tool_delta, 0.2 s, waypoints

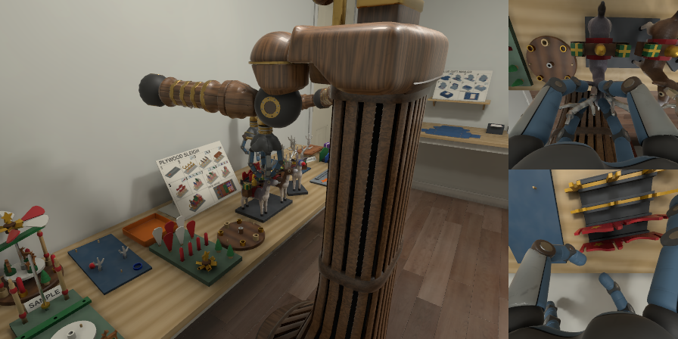R -4 588 1817, 0 100 0, -99 0 -13, 40, tips 0 -30 163, 146 0 158, 0 29 163, -144 0 159. L 42 478 1212, 1 100 1, -14 -1 99, 34, tips 0 27 179, 26 0 179, 0 -27 179, -26 0 179. Base. Camera 711, -1 35 93, 100 2 0

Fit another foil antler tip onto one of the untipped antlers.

R500500500500500500499t500500500i500500500m500500500r498500498 L500500493500500500501t500501500i500500500m500500500r500500500 B500500500
